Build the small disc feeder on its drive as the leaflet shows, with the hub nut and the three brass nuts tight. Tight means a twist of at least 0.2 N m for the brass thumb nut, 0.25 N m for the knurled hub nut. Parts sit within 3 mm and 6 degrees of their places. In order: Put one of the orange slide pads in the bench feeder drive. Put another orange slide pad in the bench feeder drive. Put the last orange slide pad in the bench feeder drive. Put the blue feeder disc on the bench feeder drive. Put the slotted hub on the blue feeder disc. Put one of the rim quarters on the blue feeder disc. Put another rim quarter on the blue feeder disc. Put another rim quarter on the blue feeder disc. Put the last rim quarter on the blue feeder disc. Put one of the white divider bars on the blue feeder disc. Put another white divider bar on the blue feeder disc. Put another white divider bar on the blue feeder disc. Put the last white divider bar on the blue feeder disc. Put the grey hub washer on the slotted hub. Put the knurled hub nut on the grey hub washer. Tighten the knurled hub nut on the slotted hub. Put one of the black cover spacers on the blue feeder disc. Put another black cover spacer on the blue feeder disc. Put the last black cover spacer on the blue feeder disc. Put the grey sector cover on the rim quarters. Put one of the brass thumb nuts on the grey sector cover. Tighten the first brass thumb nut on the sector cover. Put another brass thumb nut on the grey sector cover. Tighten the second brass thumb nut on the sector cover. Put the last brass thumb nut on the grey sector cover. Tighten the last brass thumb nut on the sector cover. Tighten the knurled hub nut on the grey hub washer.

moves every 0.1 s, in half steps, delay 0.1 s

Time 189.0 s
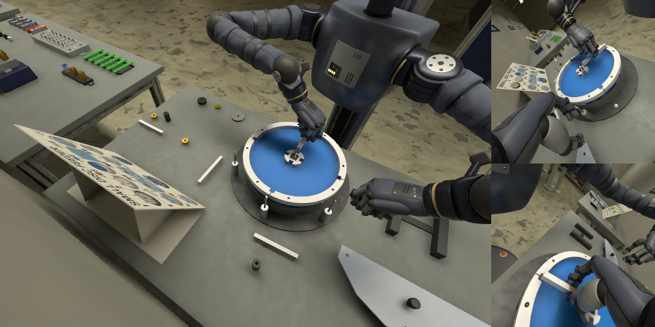C553 R552630376500600494582496443007t515535624i524556626m507557625r490543556l478541551e480582452 L574618306500600500579500439032t515477624i524430625m506430625r490460566l478460559e663589313

R501508503
R501506503
R501504503
R500504500503500499500
R500506500505500498500t504520493m498490495l500501500
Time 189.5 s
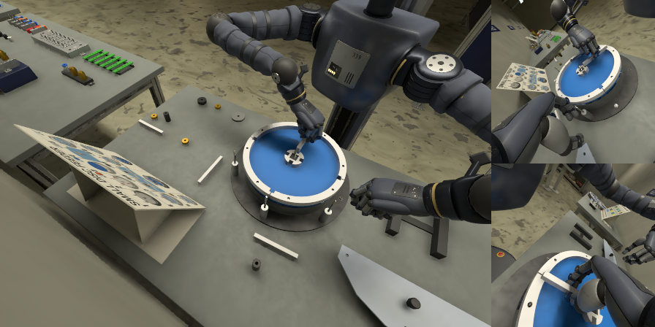C553 R552632377501600495582497443007t515535624i524556626m507557625r490543556l478541551e480583453 L574618306500600500579500439032t515477624i524430625m506430625r490460566l478460559e663589313

R499510497508500496500
R499512497
R498510499503500499500
R500510500
R500510500
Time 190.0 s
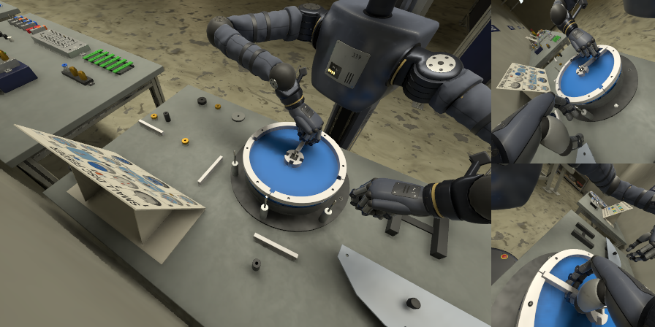C553 R552635376503600499582497443007t515535624i524556626m506557625r490543556l478542551e481585451 L574618306500600500579500439032t515477624i524430625m506430625r490460566l478460559e663589313

R500510500
hold
hold
R499500502500502500500t503516494i498491496m500492496
Rt501506498i499496499m500497499
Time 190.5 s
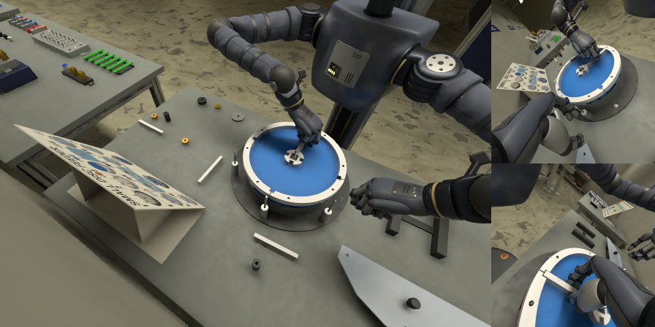C553 R552636376503600499582497442007t515534624i524556626m506557625r490543556l478542551e481586452 L574618306500600500579500439032t515477624i524430625m506430625r490460566l478460559e663589313

Rt500499500i500501500m500501500
Rt500498500i500502500m500502500
Rt500497500i500503500m500503500
Rt500496500i500504500m500504500
Rt500495500i500508500m500506500r500499502l500500502
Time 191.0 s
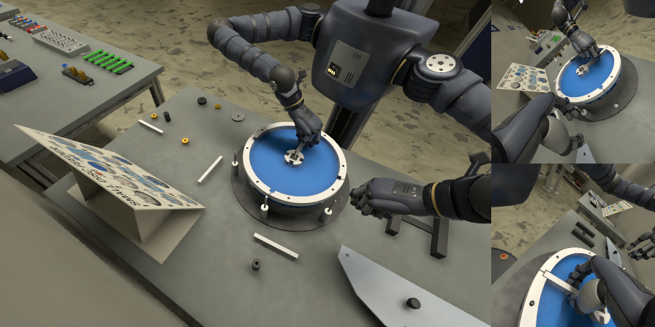C553 R551636376503600499582497442016t515530624i524561626m506562625r490543556l478542551e481586452 L574618306500600500579500439032t515477624i524430625m506430625r490460566l478460559e663589313

Rt500497500m500505500r500498506l501498505
Rr500498504l501497505
R500492500r500497504l501498504
R498466499500498500500r500498504l500500503e499478502
R486444497l500500502e501464504
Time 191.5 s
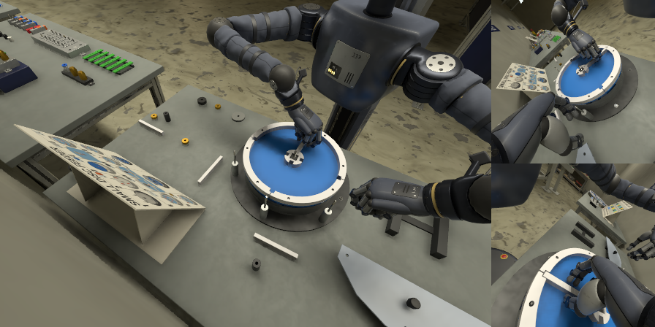C553 R551633376503600499582497443023t515528624i524566626m506566625r490539563l479539557e481584452 L574618306500600500579500439032t515477624i524430625m506430625r490460566l478460559e663589313

R458436492l500500502e497472516
R430444488r500501502
R410464486500498500500
R400486484
R397494481501498503500
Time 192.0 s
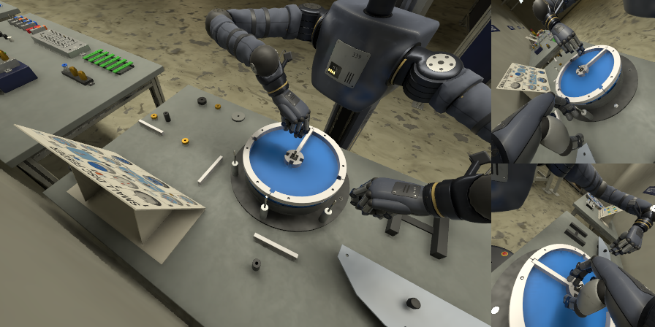C553 R529621372502600498583497444024t515528624i524566626m506566625r490540566l478539559e479582457 L574618306500600500579500439032t515477624i524430625m506430625r490460566l478460559e663589313

R398498482e499506504
R400500482e500502500 Le502504501
R398500483e501502496
R398500483501498503500e503506484
R398502482e505504479
